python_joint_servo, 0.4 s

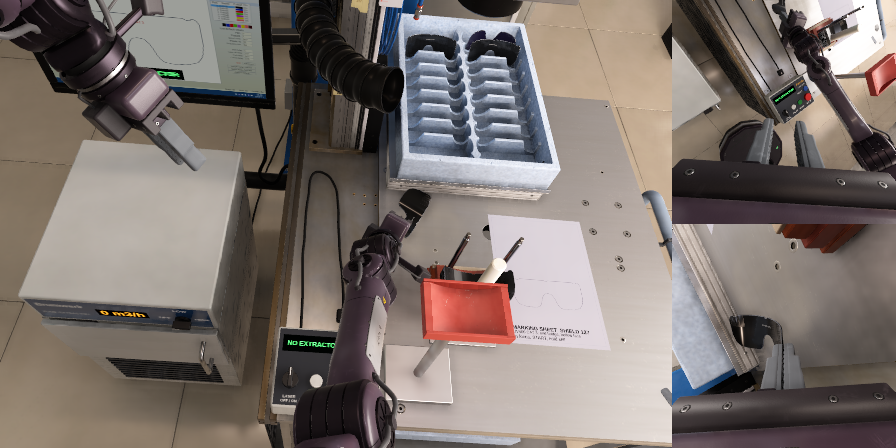R joints 36 19 -21 29 2 -21 134, 707 -432 30, 66 -30 -68, -59 36 -73, 1. L joints 115 8 -106 73 -56 40 136, 540 -108 443, -5 -46 -89, -53 -74 42, 24. Torso joints 823. Camera 166 -275 909, 53 -3 -85, 4 -100 6
right.servo_j([0.633, 0.325, -0.366, 0.499, 0.037, -0.368, 2.347])
right.gripper.move(0.001)
left.servo_j([2.013, 0.140, -1.854, 1.272, -0.973, 0.692, 2.375])
left.gripper.move(0.024)
torso.move(0.823)

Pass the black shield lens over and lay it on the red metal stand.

right.servo_j([0.545, 0.361, -0.368, 0.683, 0.041, -0.462, 2.369])
right.gripper.move(0.000)
left.servo_j([1.975, 0.123, -1.864, 1.190, -0.925, 0.758, 2.296])
